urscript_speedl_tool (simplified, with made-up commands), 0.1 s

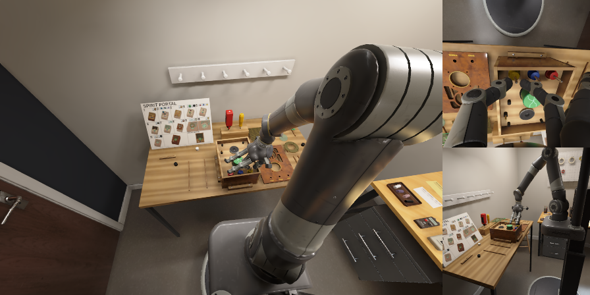R 157 667 428, -13 99 -1, -98 -13 -15, 14, tips 0 -20 175, 30 125 157, 0 18 178, -30 125 157. Base. Head -5 50. Camera 823, 0 77 64, 100 0 0

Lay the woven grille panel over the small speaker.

speedl(in_tool([0.001, 0.009, -0.058, 0.00, 0.00, 0.00]), a=5)
rq_move(230)
set_thumb([0.000, 0.000, 0.000])
set_index([0.000, 0.000, 0.000])
set_middle([0.000, 0.000, 0.000])
set_ring([0.000, 0.000, 0.000])
set_base([0.000, 0.000, 0.00])
set_head([0.00, 0.00])
